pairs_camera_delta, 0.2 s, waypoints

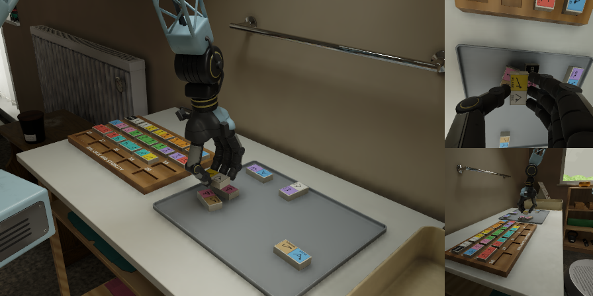R -19 61 1065, 11 87 48, 71 -41 57, 30, tips 0 -28 175, 30 26 178, 0 26 178, -30 26 178. Camera 1365, 1 -90 -44

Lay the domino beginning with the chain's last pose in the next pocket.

position x=-87 y=-30 z=+69 rotation rx=+0.1 ry=-0.1 rz=-0.1 grip=-14 thumb thumb_x=+0 thumb_y=+16 thumb_z=-5 index index_x=+0 index_y=-8 index_z=-3 middle middle_x=+0 middle_y=-11 middle_z=-3 ring ring_x=+0 ring_y=-9 ring_z=-2
